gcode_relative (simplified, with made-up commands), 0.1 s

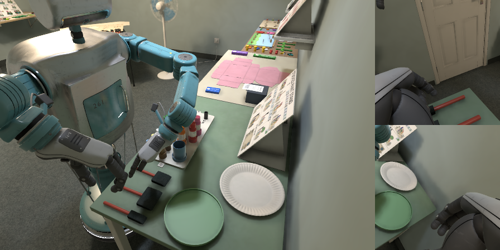R 489 -334 1072, 0 0 -100, 92 39 0, 36, tips 15 21 124, 22 72 125, 4 72 125. L 408 -144 900, -48 -3 -87, -6 100 0, 60, tips 15 4 125, 15 -98 125, 6 -44 74. Base. Camera 765 -494 1419, -37 71 -61, 89 45 -1

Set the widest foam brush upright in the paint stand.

T1 G91 G1 X0.0 Y0.0 Z0.0 A0.0 B0.0 C0.0 S36.4
T2 G91 G1 X0.0 Y0.0 Z0.0 A0.0 B0.0 C0.0 S59.7
M100 (base) 9.9 -10.6 0.0
